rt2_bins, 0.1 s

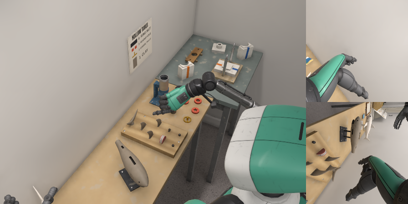R 569 -76 233, 79 16 -59, -29 94 -14, 72, tips 15 -12 123, 16 105 124, 6 44 74, -10 40 66, -21 39 60. L 336 492 429, 86 -51 10, -51 -81 27, 96, tips 15 12 123, 21 -106 124, 4 -106 125, -13 -107 122, -28 -104 102. Base. Camera -103 437 1056, 59 -41 -69, -57 -82 -1

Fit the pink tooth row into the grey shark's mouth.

0 115 128 123 128 145 134 65 128 128 128 128 128 128 128 128 128 128 128 128 128 128 128 128 128 128 128 128 128 0 128 128 128 128 128 128 128 128 128 128 128 128 128 128 128 128 128 128
